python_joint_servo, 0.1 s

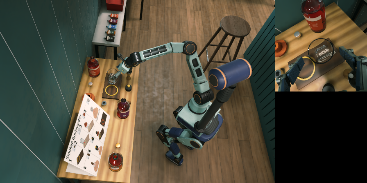R joints 20 43 73 89 114 -55 47, 630 273 975, 50 18 -85, 33 -94 0, 108. Torso joints 224. Base. Camera -99 1011 2330, 31 -45 -84, -75 -65 7
arm.servo_j([0.351, 0.757, 1.279, 1.561, 1.996, -0.959, 0.826])
arm.gripper.move(0.108)
torso.move(0.224)
base.move(0.000, 0.000, 0.000)

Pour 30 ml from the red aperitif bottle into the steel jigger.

arm.servo_j([0.472, 0.665, 1.371, 1.696, 2.037, -0.909, 0.840])
arm.gripper.move(0.118)
